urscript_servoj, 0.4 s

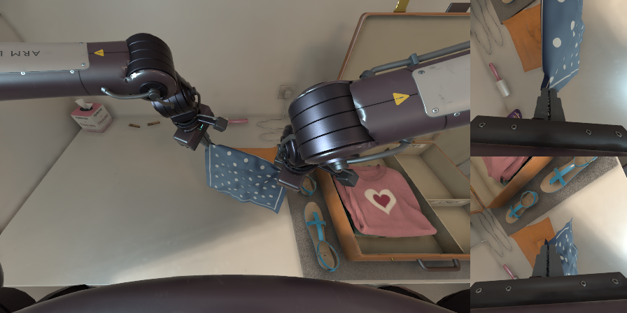R joints 137 30 -118 137 -73 10 127, 381 -145 327, 30 -16 -94, -84 43 -34, 2. L joints 120 37 -110 114 -65 5 51, 499 89 327, 30 -16 -94, -84 43 -34, 1. Torso joints 800. Base. Head 0 52. Camera 131 1 725, 62 0 -79, 0 -100 0
servoj([2.3995, 0.5271, -2.0596, 2.3963, -1.2660, 0.1832, 2.2147]) # right
rq_move(251) # right
servoj([2.0884, 0.6461, -1.9280, 1.9894, -1.1398, 0.0916, 0.8849]) # left
rq_move(252) # left
set_torso([0.800])
set_base([0.000, 0.000, 0.0000])
set_head([0.0015, 0.9017])

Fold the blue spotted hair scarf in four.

servoj([2.4048, 0.3573, -2.0566, 2.2645, -1.2380, 0.2933, 2.4244]) # right
rq_move(255) # right
servoj([2.0541, 0.6080, -1.9483, 1.7670, -1.0972, 0.1989, 0.5389]) # left
rq_move(255) # left
set_torso([0.798])
set_head([0.0031, 0.9019])
